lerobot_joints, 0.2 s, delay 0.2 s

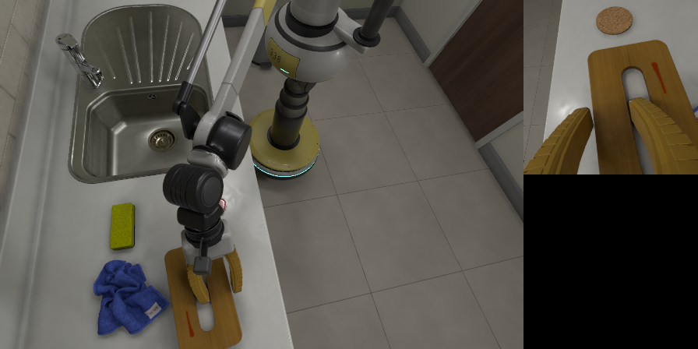R joints -23 70 116 24 63 -47, 803 437 970, 28 51 -81, 90 -44 3, 48. Torso joints 207. Camera 791 478 1585, -35 -26 -90, -72 69 8
{"j1.pos": -23.5, "j2.pos": 70.1, "j3.pos": 115.7, "j4.pos": 23.7, "j5.pos": 62.5, "j6.pos": -47.0, "grip.pos": 44, "t1.pos": 206.5}

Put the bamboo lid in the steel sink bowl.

{"j1.pos": -23.5, "j2.pos": 70.2, "j3.pos": 115.7, "j4.pos": 23.7, "j5.pos": 62.6, "j6.pos": -47.0, "grip.pos": 30, "t1.pos": 206.5}
